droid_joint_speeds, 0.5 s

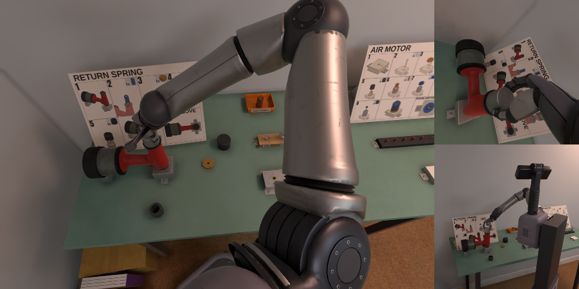R joints 129 40 38 117 64 41 -98, 505 -104 219, -2 0 -100, 99 12 -2, 38, tips 12 15 104, 20 65 105, 4 65 105, -8 34 53. Torso joints 836. Base. Head -37 57. Camera 106 -45 715, 44 -33 -84, -60 -80 0

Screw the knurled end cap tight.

[-0.27, -0.60, 0.27, -0.58, 0.86, 1.15, 1.47, 0.71, -0.007, -0.057, 0.031, 0.003, 0.029, 0.010, 0.002, 0.028, 0.014, 0.000, 0.000, -0.005, -0.001, 0.000, 0.000, 0.000, 0.00, 0.00]
